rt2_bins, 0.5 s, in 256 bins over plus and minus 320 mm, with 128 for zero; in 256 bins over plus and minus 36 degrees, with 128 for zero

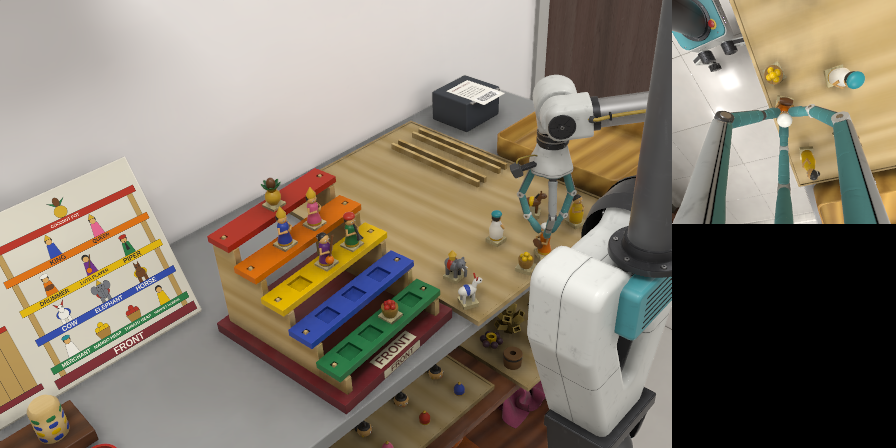R 366 -453 76, 0 0 -100, 65 -76 0, 14, tips 0 -12 199, 12 7 199, -12 7 199. Base. Camera -304 687 1028, 62 -54 -57, -70 -71 -9

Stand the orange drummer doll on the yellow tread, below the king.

0 128 128 142 128 128 128 255 128 128 128 128 128 128 128 128 128 128 128 128
